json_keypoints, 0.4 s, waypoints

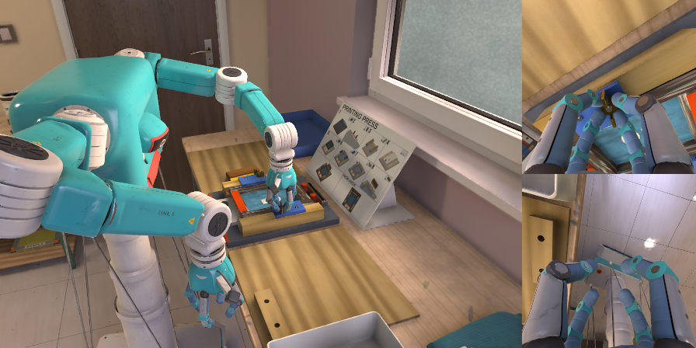R 272 -441 122, 0 0 -100, -94 34 0, 40, tips 0 -27 123, 27 0 123, 0 27 123, -27 0 123. L 459 -52 84, 0 1 -100, -91 -42 0, 14, tips 0 14 124, 14 0 123, 0 -14 123, -14 0 123. Base. Camera 321 -985 703, 8 87 -48, 99 -11 -3
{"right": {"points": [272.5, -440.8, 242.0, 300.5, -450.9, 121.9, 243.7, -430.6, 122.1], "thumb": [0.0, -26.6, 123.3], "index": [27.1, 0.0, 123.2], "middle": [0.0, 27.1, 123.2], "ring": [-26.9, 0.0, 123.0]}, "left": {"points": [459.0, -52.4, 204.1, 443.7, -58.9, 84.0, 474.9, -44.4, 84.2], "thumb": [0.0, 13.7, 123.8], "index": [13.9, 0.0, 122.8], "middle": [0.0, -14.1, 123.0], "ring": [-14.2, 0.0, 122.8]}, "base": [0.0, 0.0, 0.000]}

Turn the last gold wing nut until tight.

{"right": {"points": [271.9, -440.6, 242.3, 300.1, -450.8, 122.2, 243.1, -430.4, 122.3], "thumb": [0.0, -26.4, 122.5], "middle": [0.0, 27.0, 123.3], "ring": [-27.2, 0.0, 123.3]}, "left": {"points": [458.8, -51.7, 221.7, 433.8, -62.3, 101.6, 484.5, -39.5, 101.9], "thumb": [0.0, 27.5, 122.8], "index": [28.7, 0.0, 122.1], "middle": [0.0, -26.4, 122.9], "ring": [-28.6, 0.0, 122.1]}, "base": [0.1, 0.0, 0.000]}
